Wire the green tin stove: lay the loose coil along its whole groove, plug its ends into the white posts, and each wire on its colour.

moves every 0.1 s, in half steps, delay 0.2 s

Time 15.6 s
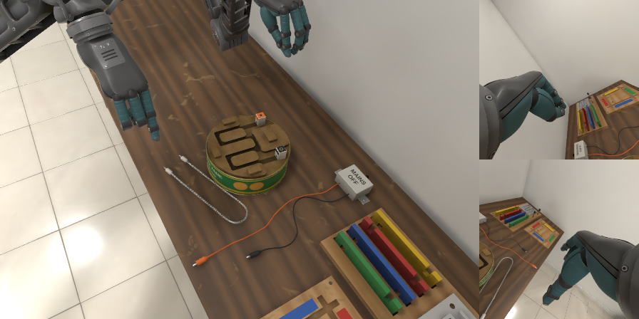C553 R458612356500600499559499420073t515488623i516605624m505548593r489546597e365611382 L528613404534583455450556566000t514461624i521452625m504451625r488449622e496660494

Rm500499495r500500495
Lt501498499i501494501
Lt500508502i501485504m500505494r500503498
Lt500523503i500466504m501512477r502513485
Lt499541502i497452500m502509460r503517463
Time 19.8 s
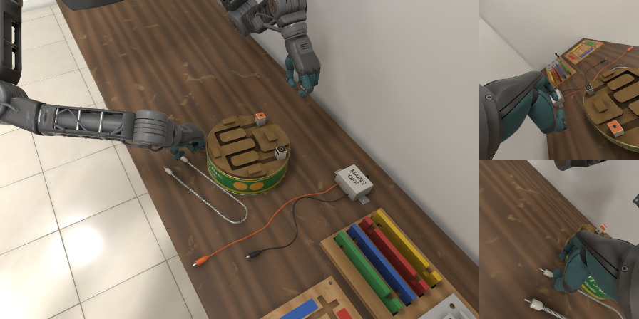C553 R468701405500600500567500574012t518528607i518566607m506544574r490540566e366647397 L541658424505599489457512589012t518472606i517434608m506457574r490460566e509665522

hold
R498506497
R495514496
R492524493
R491532492
R492534493
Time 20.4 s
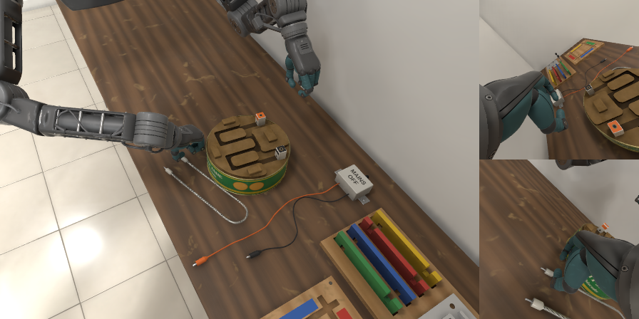C553 R467703405500600500568500574012t518528607i518566607m506544574r490540566e366647398 L541658424505599489457512589012t518472606i517434608m506457574r490460566e509665522

R495532496
R499524498
R500516500
hold
hold
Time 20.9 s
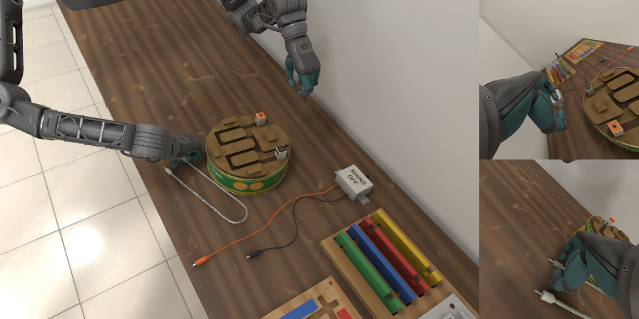C553 R466710404500600500568500574012t518528607i518566607m506544574r490540566e366649399 L541658424505599489457512589012t518472606i517434608m506457574r490460566e509665522

R500504500t499499500i499500501
hold
Rt500505500i500496501
Rt500504501
Ri500496501
Rt500502500i500496500
Ri501495500
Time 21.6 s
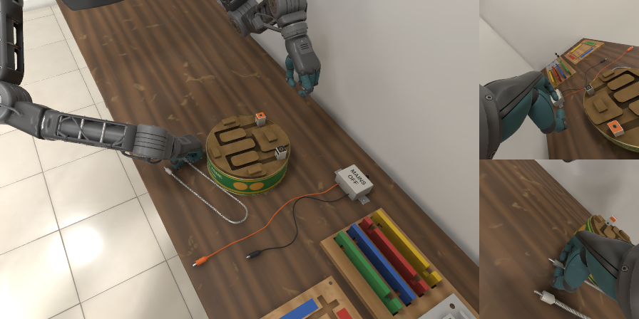C553 R466710404500600500568500574007t518532606i518562607m506544574r490540566e366649399 L542658424505599489457512589012t518472606i517434608m506457574r490460566e509665522

Rt500502500
Rt500503500i500496501
Rt500503500i500496501
Rt500500499i500499499
Rt501502498i501497498m500500498r500500497
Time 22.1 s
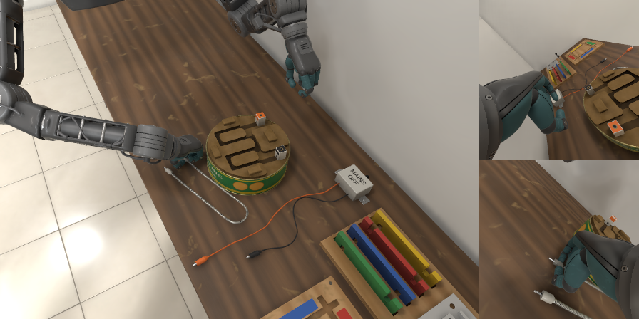C553 R467710404500600500568500574002t517534607i518558608m506544574r490540566e366649399 L542658424505599489457512589012t518472606i517434608m506457574r490460566e509665522

Rt501503498m500500497
R497504500t500504499i500496499m500500497r500500497
Ri500496499m500500497r500500497
Rm500500497r500500497
Rm500500497r500500497
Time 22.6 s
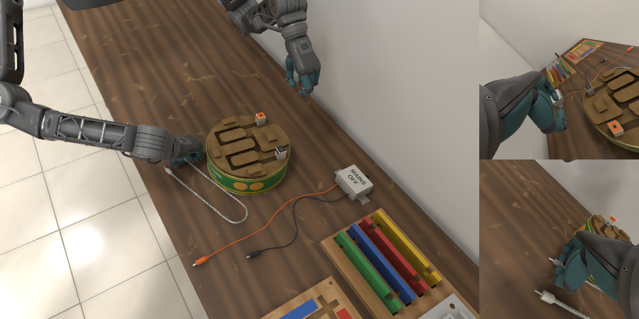C553 R466710404500600500568500574001t518534606i519557607m506544571r490540563e366649399 L542658424505599489457512589012t518472606i517434608m506457574r490460566e509665522

Rt501506497i501495498m500500497r500501497 Lt500495500i501505500
Rt501511494i502490495m500500497 L500506500497500500500
R497502500t502516491i503486492m500500497r500501498 L500512497495500496500i501505500
R497494500i503486492m500500497r500501498 L499520496488500494500t500498500i500505500
R497482500500502500500t502515492i503485492m500501498 L500528493484500492500i500505500
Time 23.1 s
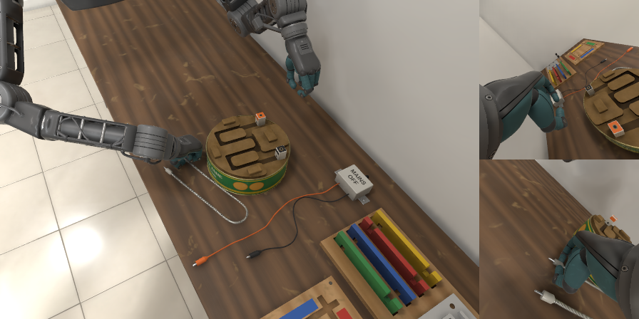C553 R466710404500600500568500574000t518536605i519557606m506544566r490541558e366649399 L542659424506599487457514589005t518468606i518439608m506457574r490460566e509666523

R500460500500508500500m500501498r500501499 L500538493480500490500t500498500i500505500
R502442499500514500500r500501499 L501542492477500489500t500497500i501505500
R503428498500522500500 L500546490476500488500t500497500i501505500
R505422496500528500500 L502546489476500488500t500497500i501505499
R514428495500538500500 L502546489476500488500t500497500
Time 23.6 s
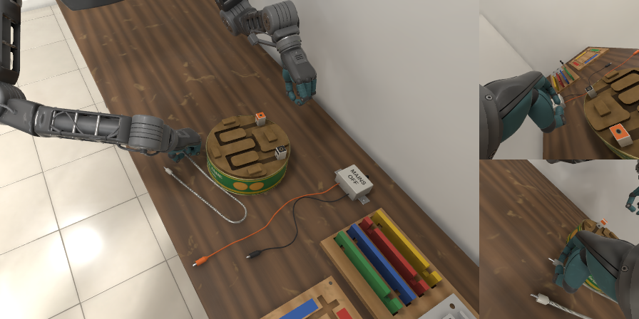C553 R466701404500600500572500569000t518536605i519556607m506545563r490543556e364648398 L542667421513595472459530586000t518465607i519445608m506457574r490460566e503670530

R526440491503548500500 L501544492476500488500t500497500
R538456487503558500500 L500540493477500489500t500496500
R544468482503566500500 L500536493480502490500t500495500
R550478480502570499500 L501526494485502493500t500499499
R555482480502572499500 L502516496491500494500t500498498i500503499m500500499r500500498
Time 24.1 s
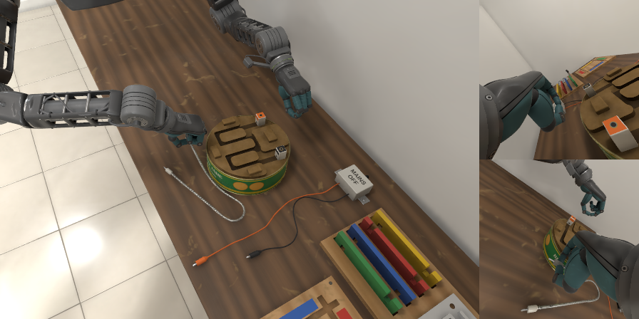C553 R472686401500600501594500535000t518536605i519556607m506545563r490543556e361644396 L542678418522586454463551578000t518461607i519448608m506457574r490460566e493674539

R557488480500572500500 Lm500500497r500500497
R558492477501572502500 L500502497r500500497
R561496478500572500500 Lm500500497r500500497
R562498476500572500500e575514524 L500500500m500500497r500499498
R562500476500572500500e583510528 Lr500499498
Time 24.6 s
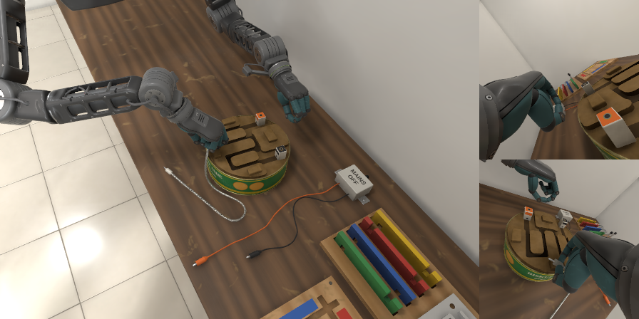C553 R486683396501600502596499473000t518536605i519556607m506545563r490543556e370648398 L543680417524583449465556575000t517461606i519449608m506456571r490460563e490675542

R562502476500572500500e591506532
R561504478501572502500e595502537
R560504480501568502500
R558508484504558502500
R557512490508544504500
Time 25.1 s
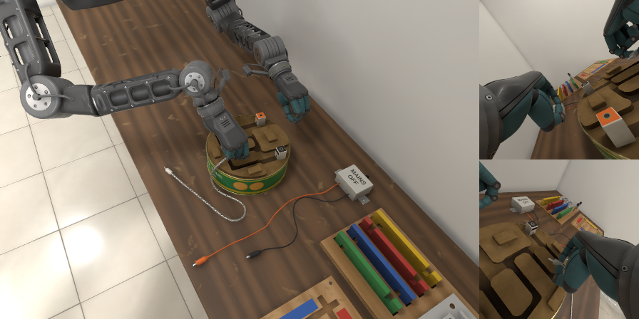C553 R502682389503600502562500421000t518536605i519556607m506545563r490543556e392650405 L543681417524583449465556575000t517461606i519449608m506456569r490459561e490675542

R550520498512528506500
R548524504512514506500e563464521
R539526509512506506500e549462509 Li500501499
R529520506511502504500e538462502
R516520505508500504500e523474501
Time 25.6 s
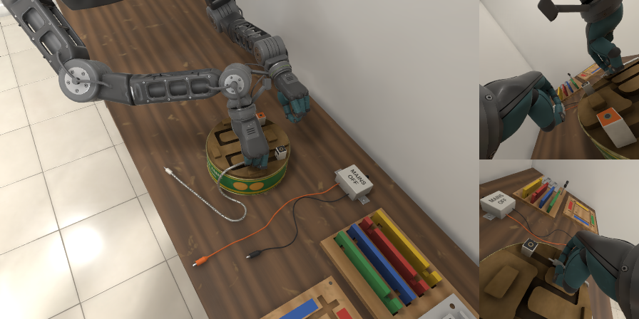C553 R516687389500599511536510407000t518536605i519556607m506545563r490543556e415642414 L543680417524583449465556575000t517461606i519449608m506456569r490459561e490675542

R510508503504500502500e514482499 Lt500498499
R504506502t502515492i503485490e506492498
R501506502
hold
hold
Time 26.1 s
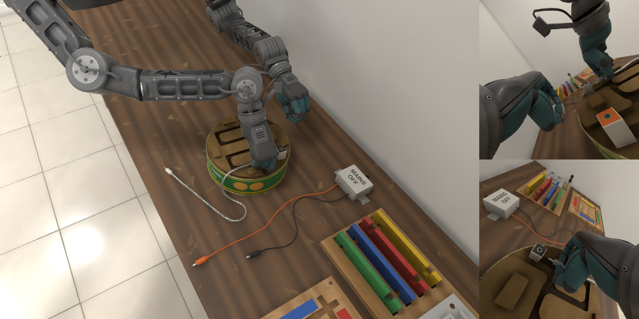C553 R519689389498599515536514408000t518536605i519556607m506545563r490543556e419638414 L543680417524583449465556575000t517460606i519449608m506456569r490459561e490675542

hold
R502506503500502503500 L500500500
R506508505499506506500e520484510
R509510508499506506500e523480511
R510510507498504504500e519482509
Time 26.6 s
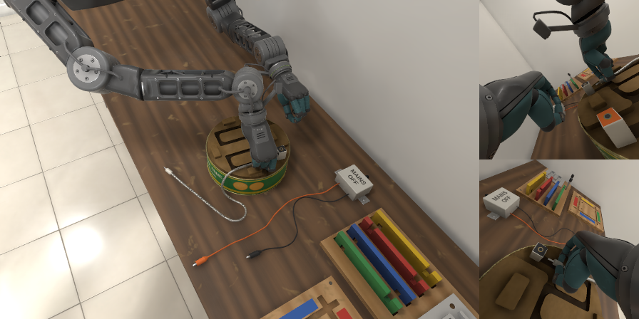C553 R519690390496599514534515407000t517536605i519556607m506545563r490543556e421637415 L543680417524583449465556575000t517460606i519449608m506456569r490459561e490675542

Re514488505
hold
Lt500499499
hold
hold
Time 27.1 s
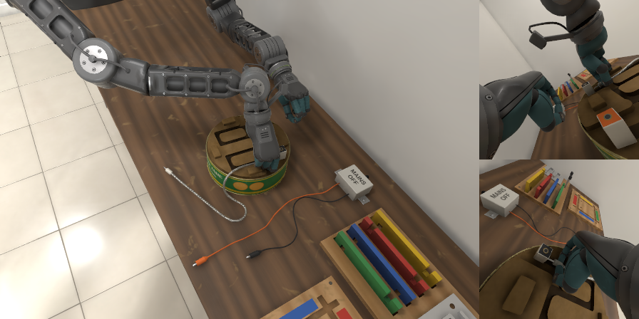C553 R521691390495599513532514406000t517536605i519556607m506545563r490543556e424634416 L543680417524583449465556575000t517461606i519449608m506456569r490459561e490675542

R504504505501502502500e508490501
R506504505500506503500e516482505
R512502509e523480511 Lt501498499
R513502511501504502500e519482513
R513502511e521482512
R510500507501500502500e517484510
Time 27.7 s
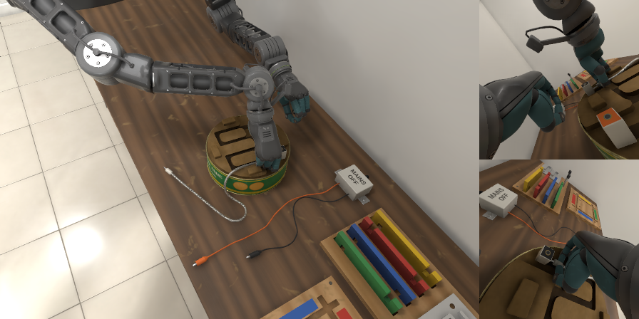C553 R522691391494599513529514405000t517536605i519556607m506545563r490543556e426631417 L543680417524583449465556575000t517461606i519449608m506456569r490459561e490675542

R510502507e510488507 Lt500498499
Re508492504
hold
hold
Rt505515493e504490499
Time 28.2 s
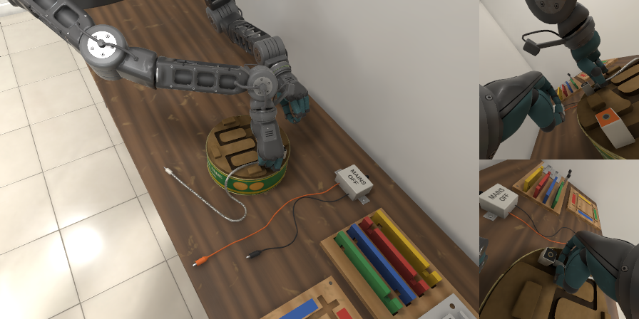C553 R523691391493599513528514405000t516536605i519556607m506545563r490543556e429628418 L542680417524583449465556575000t517461606i519449608m506456569r490459561e490675541

hold
hold
hold
hold
R507502510
R508500511e504490502
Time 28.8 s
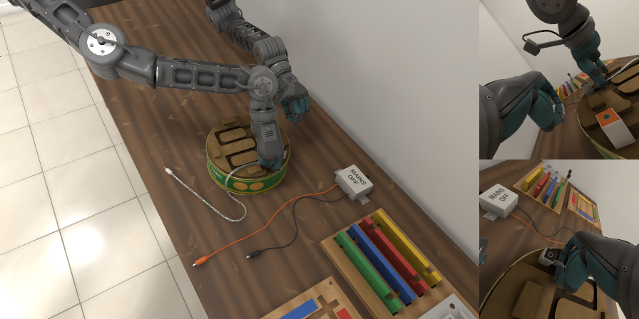C553 R523691391493599513528514405000t517536606i519556607m506545563r490543556e429626417 L542680417524583449465556575000t517461606i519449608m506456569r490459561e490675542

R508502511e506488501
R508504511e504488502 Li500502499
hold
hold
hold
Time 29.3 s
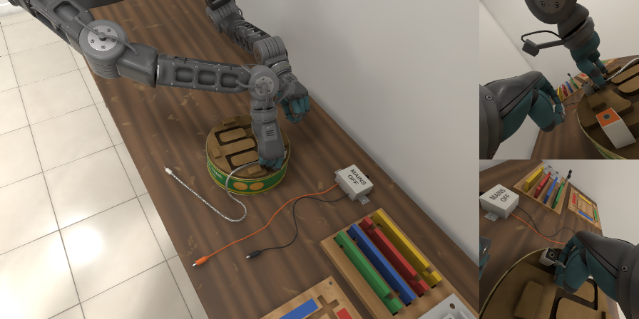C553 R523691391493599513528514405000t517536606i519556607m506545563r490543556e429624417 L542680417524582449465557575000t517461606i519449608m506456569r490459561e490675542

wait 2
R505502506t502508497i501492495
R504500505t500501500i500499500
R502500503t500498500i500502500
R500500500t500496501i500504500
R500496500t500492500i499509500m500499503r500499502
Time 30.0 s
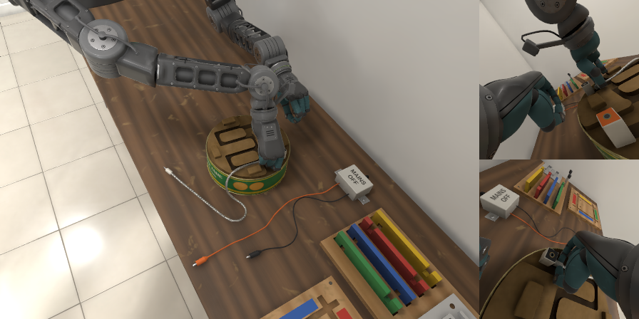C553 R523691392493599513528514405002t516534607i519557608m506545563r490543556e429624416 L543680417524583449465556575000t517461606i519449608m506456569r490459561e490675542

R499492498t501492500i499510500m500499506r500499505
R496480498500498500500t501493500i499506500r500499505
R490470497500496500500t501500500m500500506r500499506e482478469
R480458497500484497500m500500506r500499505
R465452496500472497500t500503500r500499504
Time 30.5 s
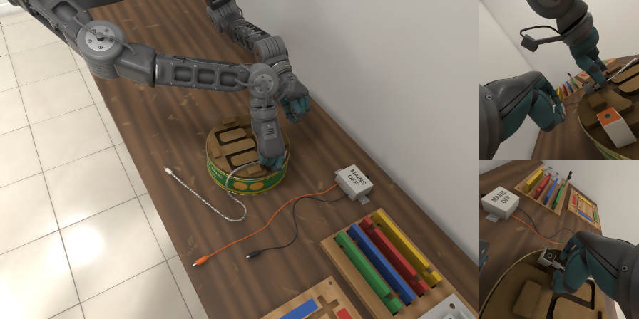C553 R523688391493599513529515405015t517525607i518567607m506544568r490542561e428624415 L543680417524583449465556575000t517461606i519449608m506456569r490459561e490675542

R446454498500454497500
R433460500499440496500
R426470500501430494500
R423478500502424493500
R423488500502420493500
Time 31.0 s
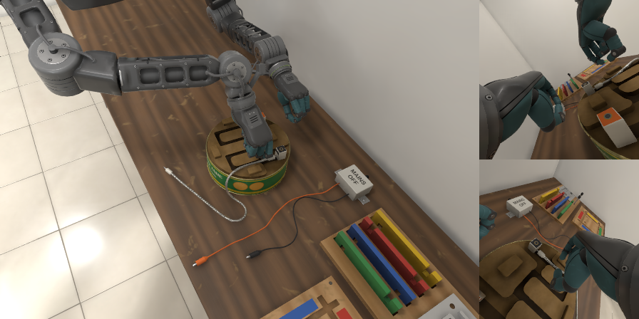C553 R511677391492599509561512422012t517528607i518567607m506544574r490541566e411620397 L543680417524583449465556575000t517461606i519449608m506456569r490459561e490675542

R423496500502420493500
R426502500501420494500
R427506499500422493500
R427508499501424492500
R427514499502426493500
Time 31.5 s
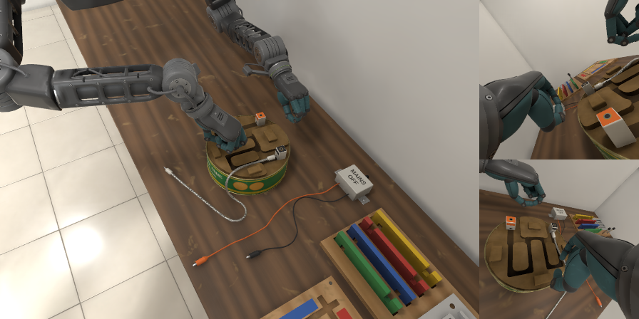C553 R491675391492600504597508479012t517528607i518567607m506544574r490541566e383621386 L543680417524583449465556575000t517461606i519449608m506456569r490459561e490675542

R432524498501432494500
R437538499501438494500
R442552498502446496500e465516506
R443562500500452497500 Li500501499
R446568498500458497500
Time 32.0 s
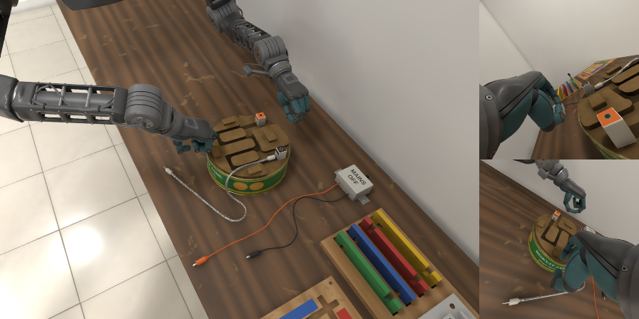C553 R474681391497600501593503538012t517528607i518567607m506544574r490541566e366623385 L543680417524583449465556575000t517461606i519449608m506456569r490459561e490675542

R448568501499460496500
R453564500500462497500
R460554500500468497500
R472538499499476498500
R482526499499486498500
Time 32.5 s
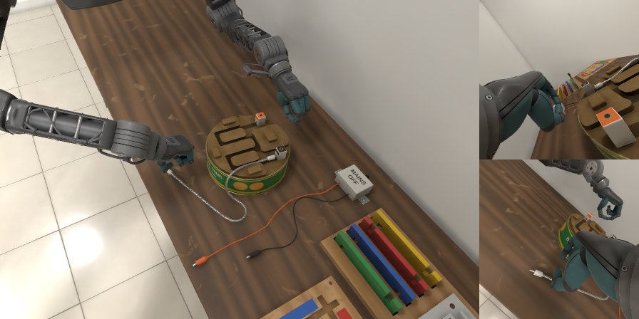C553 R461698391499600501574500568012t517528607i518567607m506544574r490541566e361629387 L543680417524583449465556575000t517461606i519449607m506456569r490459561e490675542

R493512500500492500500
R497504500
hold
hold
R500500500
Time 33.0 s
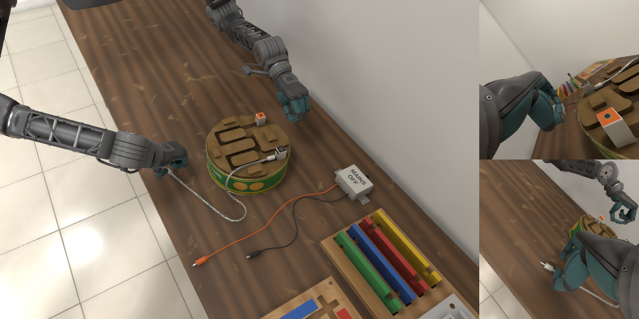C553 R458702391500600500567500575012t517528607i518567607m506544574r490541566e360632388 L543680417524583449465556575000t517461606i519449607m506456569r490459561e490675542

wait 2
R498506501
R495512504
R492520506
R490526507
R494528505 Li500502499
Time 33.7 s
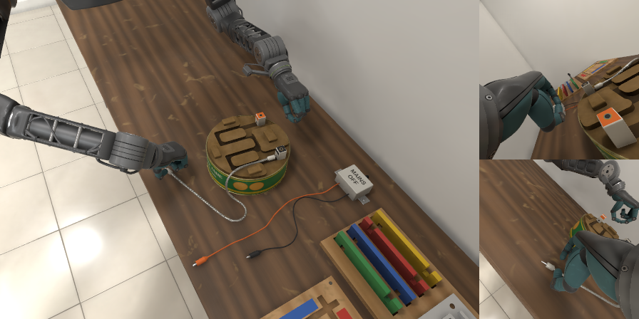C553 R457704392500600500567500575012t517528607i518567607m506544574r490541566e360632389 L543680417524583449465556575000t517461606i519449607m506456569r490459561e490675542

R497526502
R500520500e504502499
R500514500
hold
Ri500499500
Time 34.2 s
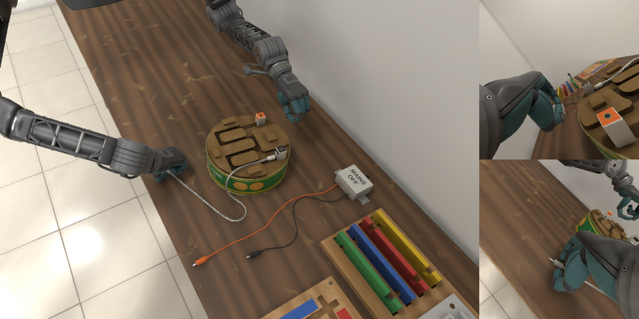C553 R456710393500600500567500575012t517528607i518567607m506544574r490541566e360634390 L543681417524583449465556575000t517461606i519449607m506456569r490459561e490675542

Rt500500499
Rt500503499i500496499m500500498r500500498
Rt500506498i500494498m500500497r500500497
Rm500500497r500500497
Rm500500497r500500497
Ri500498500m500500497r500500497
Rt500500502i500498502m500500504r500500504
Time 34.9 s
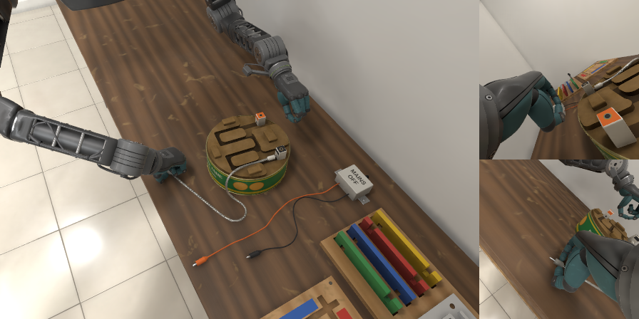C553 R456710392500600500567500574005t517533605i518561606m507544571r490541563e360634389 L543680417524583449465556575000t517461606i519449607m506456569r490459561e490675541

Rt500501502i500498502
Rt500503502i500497502 Li500501499
Rt500499500i500501500
Rt500501499i500499499
Rt501503498i501496498m500500497r500500497
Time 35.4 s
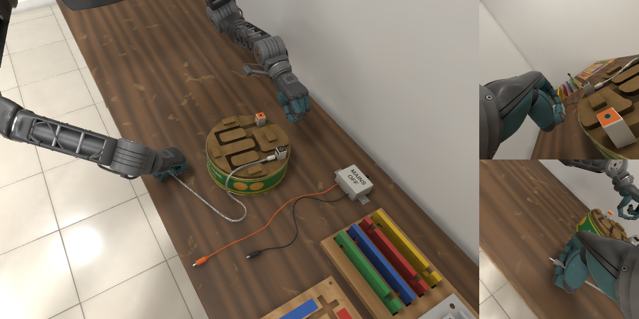C553 R456710393500600500567500575002t517535606i518559608m507543574r490540566e360634389 L543680417524583449465556575000t517461606i519449607m506456569r490459561e490675541

hold
Rt501504499m500500497r500500497
Rt500504498m500500497r500500497
Rm500500497
Rt500504498m500500497r500500497
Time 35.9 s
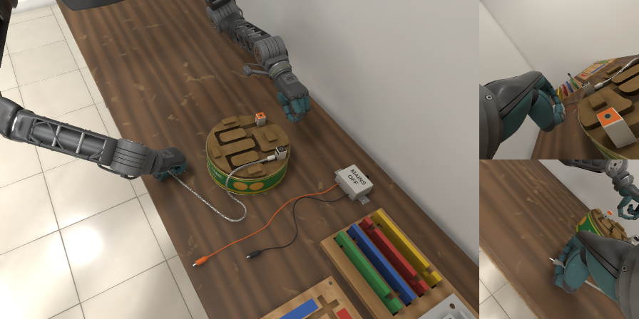C553 R456710392500600500567500574001t518535606i519558607m507544571r490541563e360634389 L543680417524583449465556575000t517461606i519449607m506456569r490459561e490675541

R500498500500502500500t501506498i501495498m500500497r500500497
R502482499502508503500t501511495i501490495m500500497 L497500500501500502500
R505460496506518505500t502516491i503485491m500500497r500501498 L495498496505502504500
R510432493510532510500m500501498 L491494492509504506500
R512412493514542512500i503485491m500501498r500501498 L490492490512504506500
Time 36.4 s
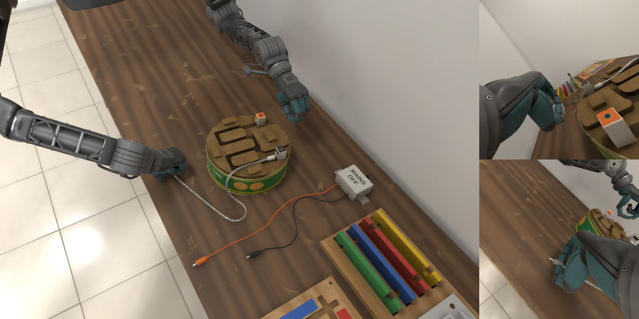C553 R456708393498600502569500572000t518536606i518557607m507544566r490541558e359633389 L542681417524583450465556575000t517461606i519449607m506456569r490459561e491675541

R515396494519552513500r500501498 L486494491515504507500
R514388492521558512500e477452485 L483494490516504505500
R516388491523562511500r500501499 L483494490518504507500
R518392491523564508500 L484492489515504507500
R521398492524566505500 L488494491513504508500
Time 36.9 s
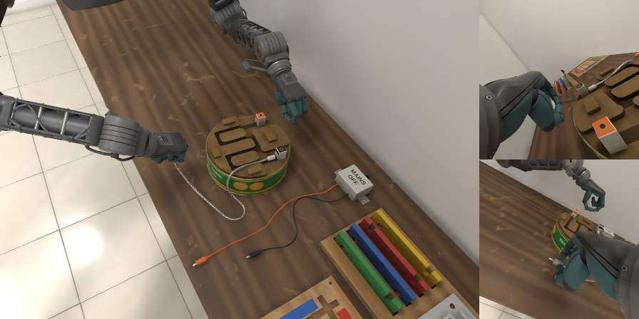C553 R459684391493598518593500537000t518537605i519557607m507545563r490542556e354622386 L539679415518590459465544583000t517461606i519449607m506456569r490459561e495673536

R523402491522566503500 L491496494511504504500
R526404488520568500500 L494496495507502502500i500502499
R529400489516568498500e485456493 L496500498504500502500
R530398490512566496500
R531394492511564494500 L500500500
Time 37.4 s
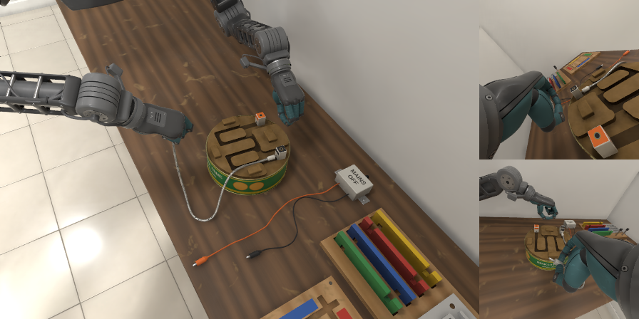C553 R466658389507593536598500480000t518537605i519557607m507545563r490543556e348613384 L536678414513594468466535587000t517461606i519449607m506456569r490459561e497672532

R531392495509560496500
R529388499508554497500
R528388504506548495500
R526388508506542495500e533454491
R526392511507538492500e540452493 Le496500498
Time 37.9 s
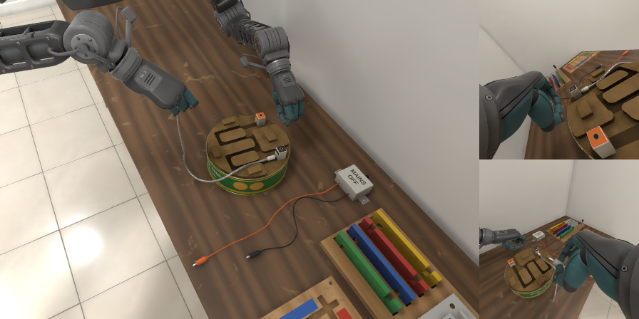C553 R474630388530589534575500434000t518537605i519557607m507545563r490543556e352603382 L536678414513594468465534587000t517461606i519449607m506456569r490459561e497672532

R527394513507536492500e545454494
R533406515507532490500e552462496
R541408512508528487500
R550426508509526486500
R560438503510524483500
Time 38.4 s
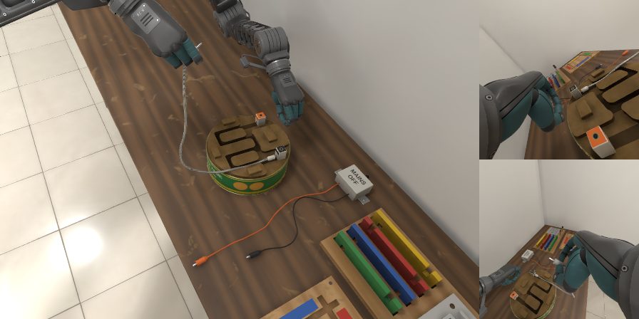C553 R481606390545585527552500415000t518537605i519557607m507545563r490543555e361594381 L536678414513594468465534587000t517461606i519449607m506456569r490459561e497673531

R570458501509520481500
R575474497507518482500
R580496493505514486500
R584514493503512488500
R586534489503510490500e565508514
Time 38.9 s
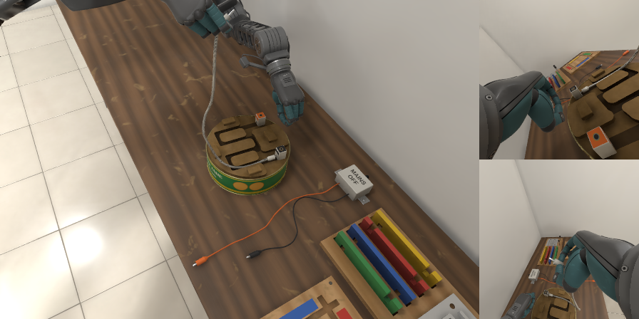C553 R497591391561576523535501406000t518537605i519557607m507545563r490543555e377590381 L536678414513594468465534587000t517461606i519449607m506456569r490459561e497673531

R587544483501510492500
R587550473501510492500t503514493i503485490
R588558467502512489500
R583560464503512488500
R574554463502510489500
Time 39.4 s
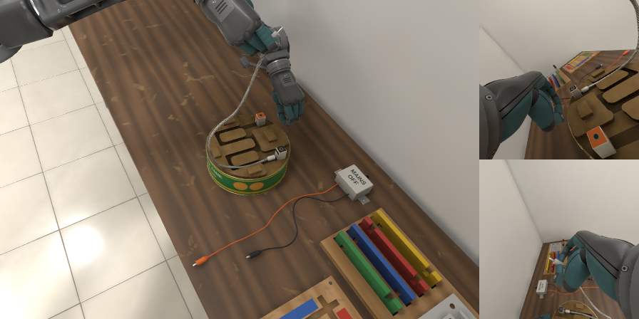C553 R522600385570569519525501403000t518537605i518557607m507545563r490543555e397594386 L536678414513594468465534587000t517461606i519449607m506456569r490459561e497673531

R555546464501508492500e540522520
R539540472501506492500e525516514 Le498496501
R517532483
R500530493499500496500
R484518505499496496500
